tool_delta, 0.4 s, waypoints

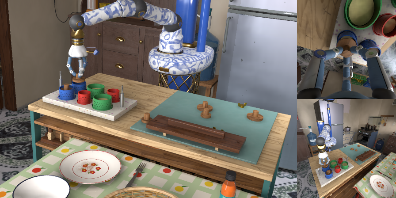R -312 576 1705, 1 100 1, -56 1 -83, 21, tips 0 -19 146, 16 9 146, -15 8 146. Base. Camera 698, 2 38 93, 100 -6 0

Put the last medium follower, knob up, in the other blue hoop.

R501501503500500500486t500509496i488493494m512494494
